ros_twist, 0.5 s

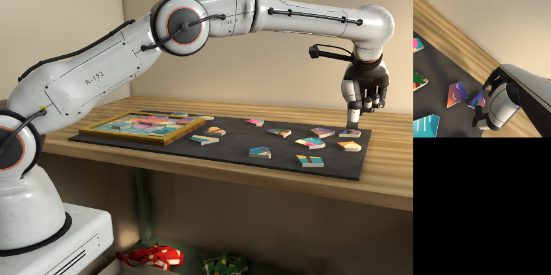R 659 -528 27, 0 0 -100, 100 3 0, 32, tips 22 29 159, 23 103 161, 9 62 105, -14 57 94, -31 55 84. Camera -384 -570 309, 88 38 -29, 39 -92 -3

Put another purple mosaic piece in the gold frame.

twist: {linear: {x: -0.001, y: 0.000, z: -0.025}, angular: {x: 0.00, y: 0.00, z: 0.00}}
gripper: {position: 0.032}
thumb: {thumb_x: 0.000, thumb_y: 0.000, thumb_z: 0.000}
index: {index_x: 0.000, index_y: 0.000, index_z: 0.000}
middle: {middle_x: 0.000, middle_y: 0.000, middle_z: 0.000}
ring: {ring_x: 0.000, ring_y: 0.000, ring_z: 0.000}
little: {little_x: 0.000, little_y: 0.000, little_z: 0.000}
